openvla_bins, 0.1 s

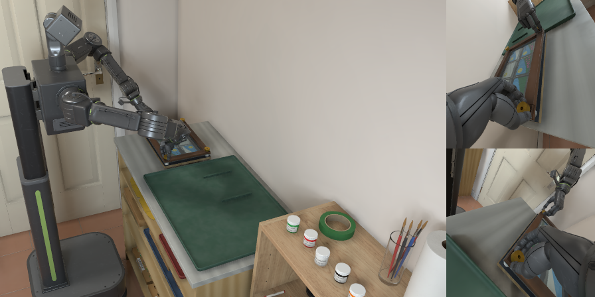R -254 35 2031, -6 85 52, -56 -46 69, 17, tips 12 24 104, 20 53 105, 5 54 104, -8 34 50, -18 34 45. L -392 -117 2264, -7 85 52, -92 -26 31, 16, tips 15 -26 104, 19 -54 104, 4 -55 104, -8 -34 50, -17 -33 45. Base. Camera 2000, 6 -85 -52

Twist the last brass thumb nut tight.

128 128 128 128 137 133 10 127 124 130 129 130 129 129 131 129 128 129 128 128 128 128 128 128 129 126 137 134 3 128 128 128 128 128 128 128 128 128 128 128 128 128 128 128 128 128 128
